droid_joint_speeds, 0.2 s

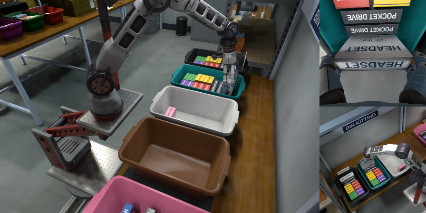R joints -37 33 87 -14 47 -43, 822 371 180, 29 0 -96, 2 100 1, 126, tips 18 -86 139, 18 89 136, -18 87 139, -18 -85 139. Torso joints 448. Base. Camera 836 -613 731, -31 70 -64, 92 40 0

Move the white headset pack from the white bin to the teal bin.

[-0.01, 0.14, 0.19, -0.09, -0.32, 0.14, 0.00, 0.000, 0.000, 0.000, 0.000, 0.000, 0.000, 0.000, 0.000, 0.000, 0.000, 0.000, 0.000, 0.000, 0.000, 0.000, 0.00]
